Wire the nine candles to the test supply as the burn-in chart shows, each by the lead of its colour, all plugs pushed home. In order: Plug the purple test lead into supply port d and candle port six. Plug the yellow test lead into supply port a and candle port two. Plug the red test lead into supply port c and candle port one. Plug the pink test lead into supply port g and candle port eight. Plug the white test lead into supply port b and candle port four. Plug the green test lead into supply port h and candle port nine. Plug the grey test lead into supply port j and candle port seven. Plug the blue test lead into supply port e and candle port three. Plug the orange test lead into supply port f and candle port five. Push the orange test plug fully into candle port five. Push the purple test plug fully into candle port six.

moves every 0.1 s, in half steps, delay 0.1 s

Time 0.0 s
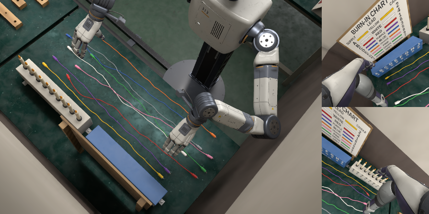C569 R453776419500600500432500427096t515488623i521606624m504606625r487607622l472604602e461773505 L539796331500600500568500573096t515512623i521394624m504394625r487393622l472396602e627789343

hold
R500506500 L500506500
R500520500e500518500 L500520500e500518500
R500538500e500536500 L500536500e500536500
R500546500e500546500 L500546500e500546500
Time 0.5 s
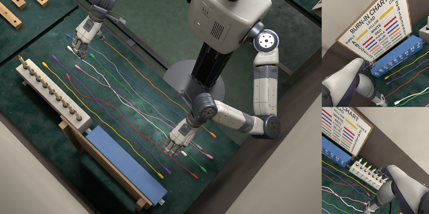C569 R453779419500600500432500427096t515488623i521606624m504606625r487607622l472604602e461774506 L539799332500600500568500573096t515512623i521394624m504394625r487393622l472396602e628790343

R498544499e500544500 L498544499e500544500
R500532500e500536497 L500532500e498536499
L500514500
L500502500
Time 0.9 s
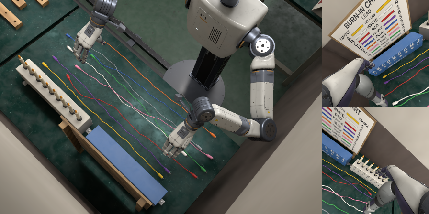C569 R453787419500600500432500427096t515488623i521606624m504606625r487607622l472604602e461784505 L538807331500600500568500573096t515512623i521394624m504394625r487393622l472396602e627800343

hold
R500502500
hold
hold
B500495500
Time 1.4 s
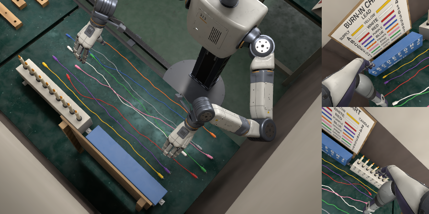C569 R453786419500600500432500427096t515488623i521606624m504606625r487607622l472604602e461784505 L538807331500600500568500573096t515512623i521394624m504394625r487393622l472396602e627799343

B500482500
B500466500
B500452500
B500446499
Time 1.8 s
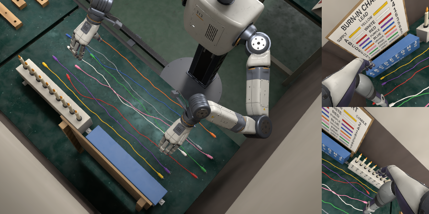C569 R447786424499600500432500427096t515488623i521606624m504606625r487607622l472604602e456784510 L533807337500600501568500573096t515512623i521394624m504394625r487393622l472396602e623800347

B500449499
B500457500
B500473501
hold
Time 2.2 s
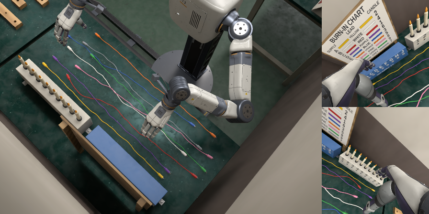C569 R430787440500600500432500427096t515488623i521606624m504606625r487607622l472604602e439784526 L516806353500600500568500573096t515512623i521394624m504394625r487393622l472396602e605799363

hold
hold
hold
hold
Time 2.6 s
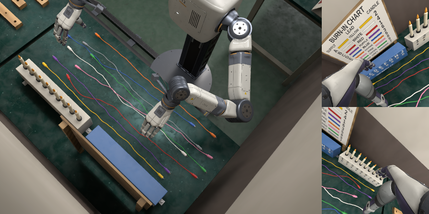C569 R432786438500600500432500427096t515488623i521606624m504606625r487607622l472604602e439784526 L517807351500600500568500573096t515512623i521394624m504394625r487393622l472396602e605799363

hold
hold
hold
hold
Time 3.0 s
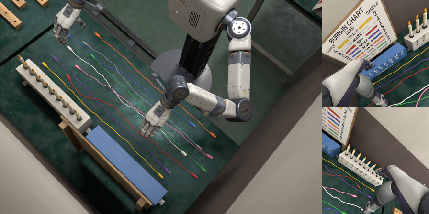C569 R431786439500600500432500427096t515488623i521606624m504606625r487607622l472604602e439784526 L516807352500600500568500573096t515512623i521394624m504394625r487393622l472396602e605800363

hold
hold
L501502498
L508506496498502499500
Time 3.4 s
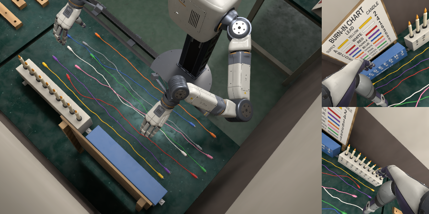C569 R431786439500600500432500427096t515488623i521606624m504606625r487607622l472604602e439784526 L516807352500600500568500573096t515512623i521394624m504394625r487393622l472396602e605800363

L518512493496506499500e519516504
L530516490493510500500e531524508
L542522484488512499500e548534513
L556526479482516497500e560534517
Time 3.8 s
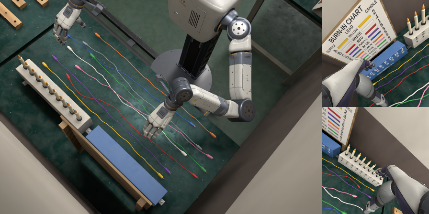C569 R431786439500600500432500427096t515488623i521606624m504606625r487607622l472604602e439784526 L521809350500600496571502570096t515512623i521394624m504394625r487393622l472396602e609802364

L566530479479518494500e570536523
L576528479474520491500e578532526
L580522480471520489500e583526529
L583516482466522485500e583518532
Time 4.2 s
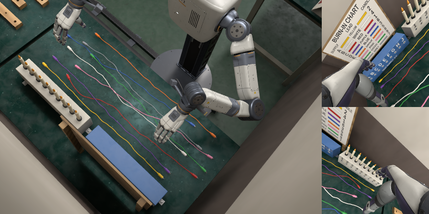C569 R431786439500600500432500427096t515488623i521606624m504606625r487607622l472604602e439784526 L536815345504597478581510558096t515512623i521394624m504394625r487393622l472396602e627810370

L584510485462522481500e584510535
L580504490461524479500e584500535
L572496494461524476500e576492532
L562488497462524474500e564484528
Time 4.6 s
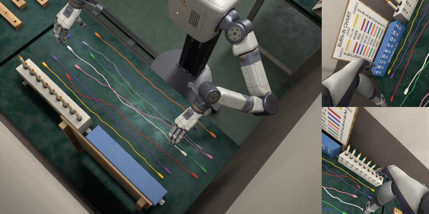C569 R431786439500600500432500427096t515488623i521606624m504606625r487607622l472604602e439784526 L551816342511589455590511543096t515512623i521394624m504394625r487393622l472396602e640811375

L552486501464522475500e558482526
L541484505470520477500e547480520
L530486507474516481500e534482515
L519488504481512486500e523484510
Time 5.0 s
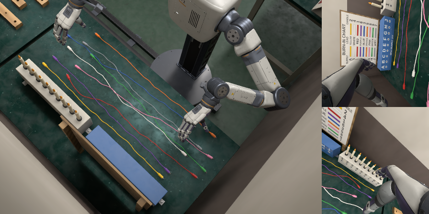C569 R431786439500600500432500427096t515488623i521606624m504606625r487607622l472604602e439784526 L561812342516572432597503526096t515512623i521394624m504394625r487393622l472396602e653807381

L512492504487508490500e517490508
hold
hold
hold
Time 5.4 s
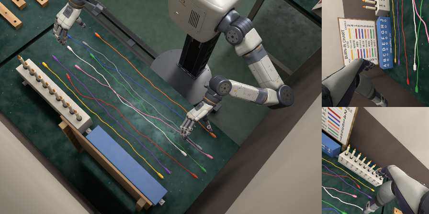C569 R431786439500600500432500427096t515488623i521606624m504606625r487607622l472604602e439784526 L563810342516567427598500522096t515512623i521394624m504394625r487393622l472396602e655806383

hold
R501502498498500499500
R506502495495500496500
R513504490490498490500
R522506484485496486500e502506511
R528508479482496481500e502506521
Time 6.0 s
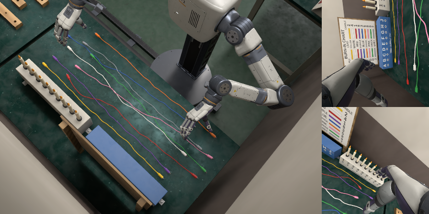C569 R433787438503600497432500426096t515488623i521606624m504606625r487607622l472604602e439785526 L563811342516567428597500522096t515512623i521394624m504394625r487393622l472396602e655806382

R535508476476498475500e503508522
R542506474473498470500e504514521
R550502473469498462500e505516526
R559494471466498455500e506514529
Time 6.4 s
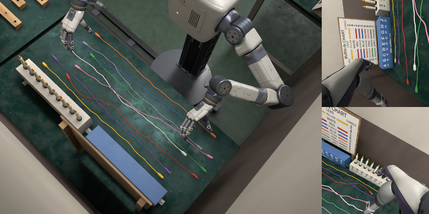C569 R440788433519597482434499425096t515488623i521606624m504606625r487607622l472604602e439786530 L563810342516567428597500522096t515512623i521394624m504394625r487393622l472396602e655806382

R564484475462500447500e508516533
R567476477461502441500e510518537
R568466483460504433500e511516538
R564452488462506424500e512514541
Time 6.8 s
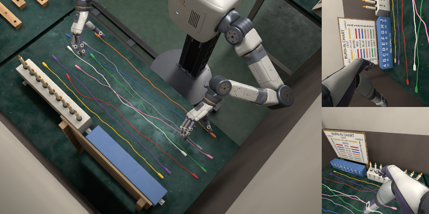C569 R456784426554573458435505425096t515488623i521606624m504606625r487607622l472604602e441790538 L563811342516567428597500522096t515512623i521394624m504394625r487393622l472396602e655806382

R556440495462508417500e513514542
R543430502462510410500e515510546
R528422509465510407500e516506549
R508420516467512401500e517502548
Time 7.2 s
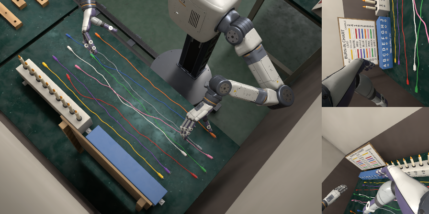C569 R467771424577527443437521425096t515488623i521606624m504606625r487607622l472604602e443792545 L563811342516567428597500522096t515512623i521394624m504394625r487393622l472396602e655806382

R487420520468514396500e518504546
R465426527471516391500e519502544
R446432529473514385500e517502540
R425442527470510373500
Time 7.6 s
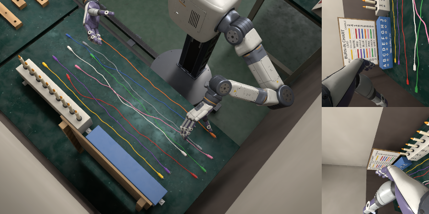C569 R465753428566460437454545423096t515488623i521606624m504606625r487607622l472604602e447793554 L563811342516567428597500522096t515512623i521394624m504394625r487393622l472396602e655806382

R404462526468508362500
R385490527470508356500
R380524530472510357500
R383558533473514363500
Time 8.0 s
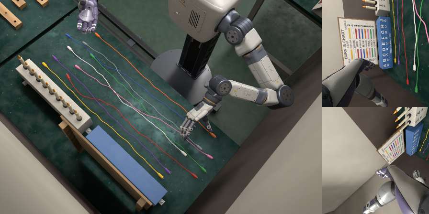C569 R444743434499415447497553415096t515488623i521606624m504606625r487607622l472604602e449795558 L563811342516567428597500522096t515512623i521394624m504394625r487393622l472396602e655806382

R392588534476518368500
R407612538479520374500
R427628541481524381500
R448638543484528388500
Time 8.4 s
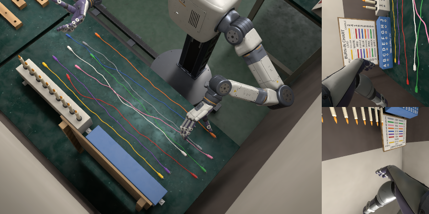C569 R419760441424446464526526407096t515488623i521606624m504606625r487607622l472604602e451799560 L563811342516567428597500522096t515512623i521394624m504394625r487393622l472396602e655806382

R469636545486530398500
R489632544489530407500e511520506
R504624545494530418500e511518506
R515612544497528428500e509512504
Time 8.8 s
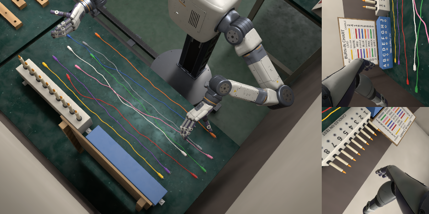C569 R410790451402510484516500401096t515488623i521606624m504606625r487607622l472604602e453802562 L563811342516567428597500522096t515512623i521394624m504394625r487393622l472396602e655806382

R522596541499528437500e506510505 L500500500
R526582539502526447500e505508504
R525566534502522457500e505508504
R523550527502516467500e505508504
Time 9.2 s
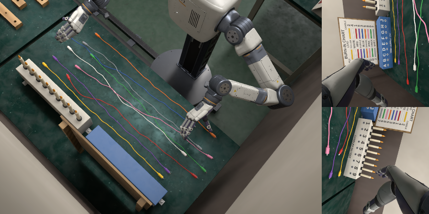C569 R415813461417555504493497400096t515488623i521606624m504606625r487607622l472604602e455804563 L563811342516567428597500522096t515512623i521394624m504394625r487393622l472396602e655806382

R518536519502512477500e503506502
R513522512502508487500e503504500
R505508506500504493500
hold
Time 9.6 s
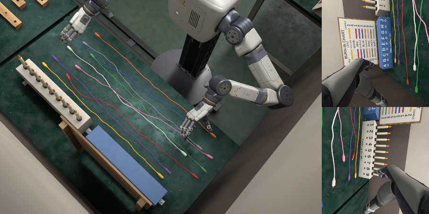C569 R419820465426566511486500401096t515488623i521606624m504606625r487607622l472604602e456805564 L563810342516567428597500522096t515512623i521394624m504394625r487393622l472396602e655805382

hold
hold
E503496
E517480
E534460
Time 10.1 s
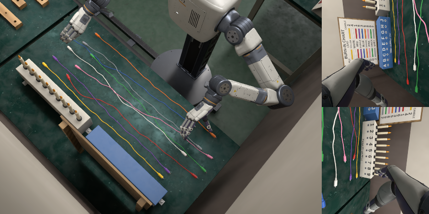C569 R419820465427567511485500401096t515488623i521606624m504606625r487607622l472604602e456805564 L563811342516567428597500522096t515512623i521394624m504394625r487393622l472396602e655806383

E543450
E535460
hold
hold
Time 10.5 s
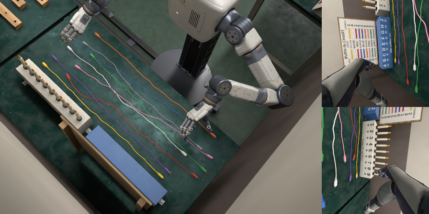C569 R419820465427567511485500401096t515488623i521606624m504606625r487607622l472604602e456805564 L563811342516567428597500522096t515512623i521394624m504394625r487393622l472396602e655806383

hold
hold
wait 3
Li499500500m500505500r500501500
Li497500500m500529496r500518501l500505503
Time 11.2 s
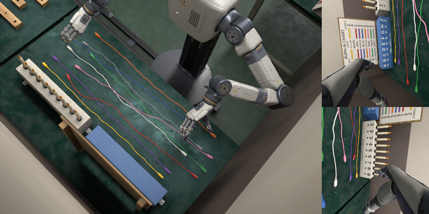C569 R419820465427567511485500401096t515488623i521606624m504606625r487607622l472604602e456805564 L563811342516567428597500522096t515512623i521394624m504394625r487393622l472396602e655806383

Li496500500m501553477r500547490l503533506
Li496500500m502552460r502562461l507560489
Li497500500m502530456r503543450l507557460
Lm501510472r502517459l502528455
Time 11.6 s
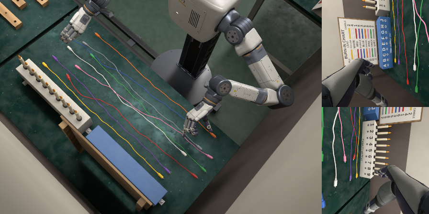C569 R419820465427567511485500401096t515488623i521606624m504606625r487607622l472604602e456805564 L563811342516567428597500522074t515512623i517395624m505452594r489453597l477446601e655806382

Lm500501489l501504470
Lm500501497l500499490
Lr500500497l501500496
Ri499500500m500495500r500499500
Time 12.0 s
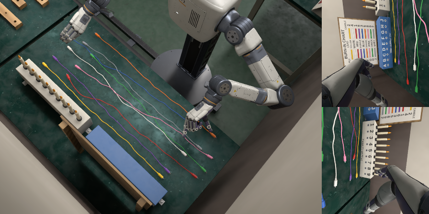C569 R419820465427567511485500401096t515488623i521606624m504606625r487607622l472604602e456805564 L563811342516567428597500522071t515512623i515396624m506456575r490460568l478461561e655806383

Ri497500500m500471496r500482501l500494503
Ri496500500m501447477r501452490l503467506
Ri495500500m502448460r502438461l507440489
Rm502470456r502457450l507444460
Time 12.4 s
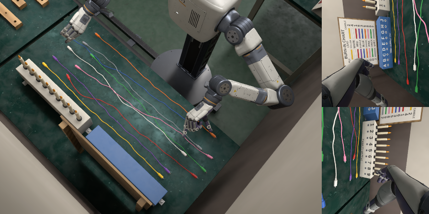C569 R419820465427567511485500401081t515488623i518605624m505562612r488570617l474582609e456805564 L563811342516567428597500522071t515512623i515396624m506457575r490460566l479461560e655806382

Rm501490472l502472455
Rm500499489r501498481
Rm500499497l501501492
Rr500500495l501500496
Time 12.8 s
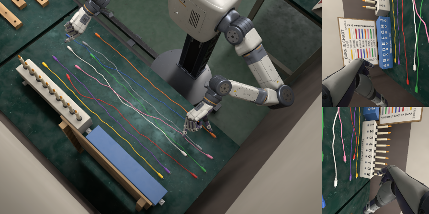C569 R419820465427567511485500401072t515488623i515605624m506544575r490540569l478539563e456805564 L563811342516567428597500522071t515512623i515396624m506457575r490460566l479461560e655806383

Rr500500498l500500498
R497504497500502500500t500512501i500484500l500500498 L497504497t500489501i500512501
R493512496500504500500i500483498 L493510493500498500500t500488501
R485522492500508500500t500512500i500485494 L488522484t500487501i500512499
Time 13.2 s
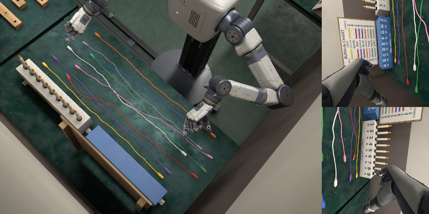C569 R418821465427567511484500401055t515497624i515591624m506543575r490540566l479539560e456806563 L563811341517567428597500523057t515503624i515406626m506457575r490460566l479461560e655806382

R478530491500512500500t500509496i501486483 L481534477500496500500t500490496i500511488
R475534488500514500500t500511490i501488486 L475544471500496500500t500489490i500513483
R472536488500514500500t500513484i501490491 L473546468500494500500t501488483i501510485
R472536488499512501500t501511486i501491498 L474546467t501490486i501510493
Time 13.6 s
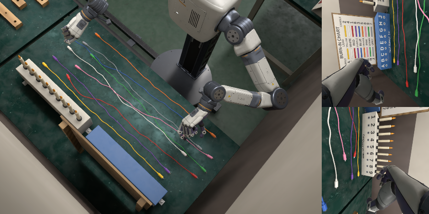C569 R414828463428567518476500403033t516512615i516575608m506543575r490540566l479539560e456813558 L558819336519567428597500526034t516488615i516422609m506457575r490460566l479461560e649813382

R472536488499512501500t501511492i501489500 L474548467499496501500t500489491i501510498
R475536488499512501500t501510497i501495500 L474546467499496501500t500490497i501511500
R474536487500514500500t501510500i500498500 L473548468499494501500t501488499i501505500
R472536488501514501500t500502499i501496498m500500499r500500499l500500499 L473548468i500504500
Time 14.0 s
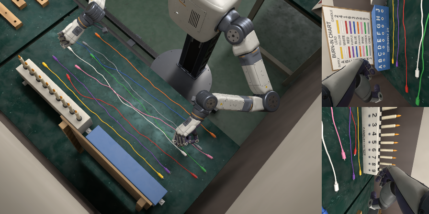C569 R409834461429567523468499405017t517523607i517567608m506543574r490540566l479539560e457818554 L554827330521567429596501528017t516477606i517433608m506457574r490460566l479461560e645818382

R472536488501512501500t500498500i500497500m500501500r500501500 L474546470500496500500t500501499i501504498m500500499r500500499l500500499
R473536489499512501500t500501499 L475546468500496500500t500502500i500502500m500499500r500500499l500499500
R475534488499512501500t501503500 L474546470499496501500t500501500r500500501l500500501
R475536488499514501500t501504500 L473548468499494501500t501497501r500500501l500500501
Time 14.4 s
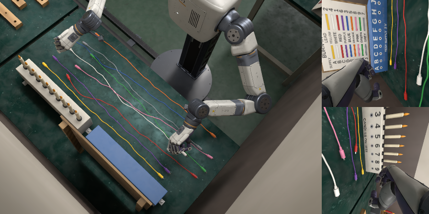C569 R403841459431567529460499409014t517526606i518564608m506544574r490541566l479539559e458823547 L549837324523567429595501532013t517474606i518436607m506456574r490460565l479461559e638824383

R475538488500514500500t500503499i500496498r500500499 L473546468t500498499i500503499
R475538491500512500500t501508497i502491496m500500497r500500497l500500498 L475548468500496500500t501493497i502508496m500500498r500500497l500500498
R476538489500512500500t500502499i500498499m500499500r500499500l501500500 L477550470500496500500t500498499i500502499m500501500r500500499l500500499
R476538489499512501500t500499501i499504501 L477550472500494503500t500500501i499497501m500500501
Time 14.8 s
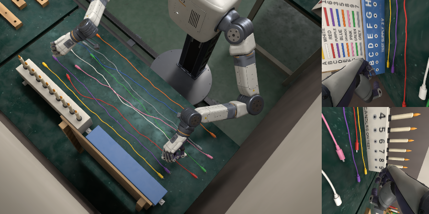C569 R398849457434567536451499413004t518532605i519559605m506544573r490541564l478539558e459828541 L544847317525567430594501535005t518469605i519440606m506456573r490460565l478461559e631829384

R478538488499514501500i499506502m500500502 L478552474m500500501r500500501
R479540490499512501500l500500501 L481550477499496501500
R480540491500512500500 L484544480500496500500
R483534494500512500500 L486536485500496500500
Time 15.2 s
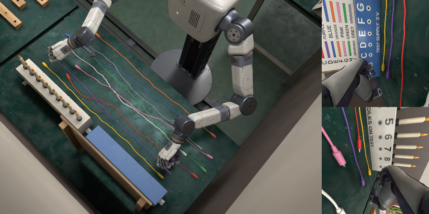C569 R394857455438567541444498417009t518530606i518564607m506544575r490540566l479539559e461832534 L539857312527567431592502538009t517470606i518436607m506456574r490460566l478461559e625833385

R490522495499510501500 L493522490500496500500
R496512498499506501500 L497512497
hold
L500502500
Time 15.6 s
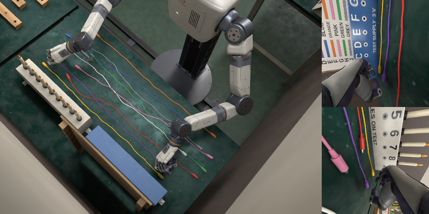C569 R392861454440567544439497421010t518530606i518564607m506544575r490540566l479539560e462834530 L538861310529567432592502540009t517470606i518436607m506456574r490460566l478461559e621835386

hold
R499500499
hold
hold
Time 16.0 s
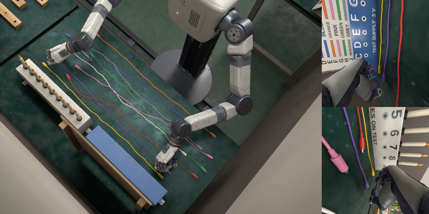C569 R392861454440567544439497421010t518530606i518564607m506544575r490540566l479539560e462834530 L538861310529567432592502540009t517470606i518436607m506456574r490460566l478461559e621835386

hold
R500512500t500501500i500499500 L499512499499498501500t500499500i500501500
R499526499t500504499i500497499m500500498r500501498l500500499 L499524499t501496499i501504499m500500498r500499499l501500499
R499532499t500501500i500499500m500500499r500501500l500500499 L497530500500498500500t500499500i500501500m500500499r500499500l501500500
R499528499t500503499i500497499m500500499r500500499 L497526500t500496499i500503499m500500499r500500499l500500499
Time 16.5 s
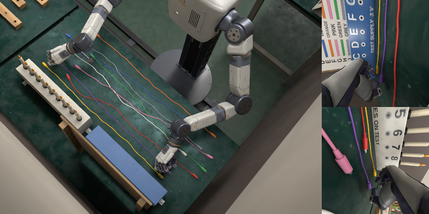C569 R392864454440567544439497421007t518532606i518563607m506544573r490540565l479539559e463835530 L538864310529567432591502541006t518468606i518438607m506456573r490460565l479461559e620836387

R500524500t500499500i500499500m500500501r500500501l500500501 L501524499500498500500t500501501i500499501m500500501r500500501l500500501
R499520501t500502499i500497499m500500499r500500499l500500499 L503522497t500497501i501504501
R499514501t500503501i500496501m500500501r500500501l500500501 L500514500t500497501r500500501
R500508500 L499508501i500505500m500500501
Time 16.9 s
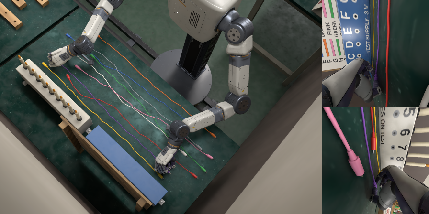C569 R392869454440567544439497421004t518533605i518561607m506543573r490540565l478539559e464836529 L538869309530567432591502542003t517467606i519440608m506456574r490460566l479461559e619838388

Rt500503501i500496501 Lt501501499i500501499
R501506499t500499500i500499500 Lt501498498i500503498m500500499r500500499l500500499
Rt501502499i501497498m500500499r500500499l501500498 L499506501t501495497i501506497m500500497r500500497l500500497
Rt501504497i501494496m500500497r500500497 Lt501494497i501506497l501500497
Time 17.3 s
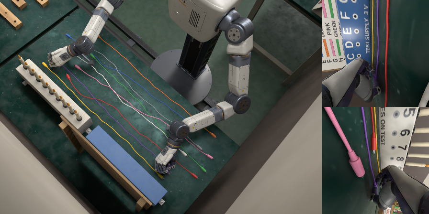C569 R392869454440567544439497421002t517534606i518559608m506543574r490540566l478539560e464836529 L538869310529567432591503542002t517466606i518441607m506457573r490460565l479461559e619838389

R500506500501500499500t501506497l501500497 Lt501494497i501506497m500500497r500500497
Ri501494498m500500497r500500497 Lt502493497m500500497r500500497l501499498
Rm500500497r500500497l501500497 Lm500500497l500500498
R501500499t502510496i502490496m500500497r500500497 L499500501t502490495i502510496m500500497r500500497l500500498
